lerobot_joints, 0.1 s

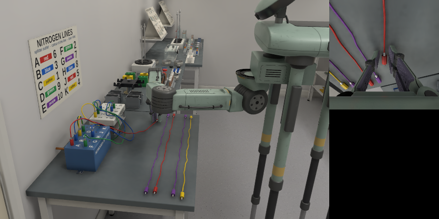R joints -25 93 90 106 -94 -87 30, 652 -243 782, -2 -5 -100, 93 -36 0, 22. Torso joints 595. Base. Camera 417 1201 1443, 12 -91 -38, -99 -14 1
{"j1.pos": -25.0, "j2.pos": 92.8, "j3.pos": 90.1, "j4.pos": 106.3, "j5.pos": -94.1, "j6.pos": -86.6, "j7.pos": 29.6, "grip.pos": 18, "t1.pos": 595.1, "forward.pos": 0.0, "left.pos": 0.0, "turn_left.pos": 0.0}

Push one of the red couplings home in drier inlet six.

{"j1.pos": -24.9, "j2.pos": 92.9, "j3.pos": 91.1, "j4.pos": 106.3, "j5.pos": -93.8, "j6.pos": -85.5, "j7.pos": 29.5, "grip.pos": 18, "t1.pos": 597.0, "forward.pos": 0.0, "left.pos": 0.1, "turn_left.pos": 0.0}
